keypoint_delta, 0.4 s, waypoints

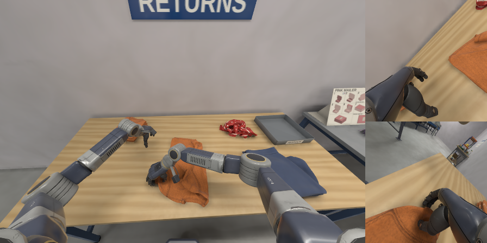R -129 668 289, 0 100 -1, -97 0 -22, 39, tips 15 20 124, 24 74 125, 6 74 125, -10 40 66, -21 39 59. L -207 583 509, 0 100 0, -18 0 -98, 79, tips 15 0 125, 24 -94 126, 6 -94 125, -10 -41 66, -21 -39 60. Base. Head 0 40. Camera 1506, 0 65 76, 100 0 0

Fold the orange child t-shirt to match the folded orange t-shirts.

R500503500494499498507499501t500505500i500496500m500495500r500500500l500500500 L500500500501500504499500496t500500500i500500500m500500500r500500500l500500499 B500500500
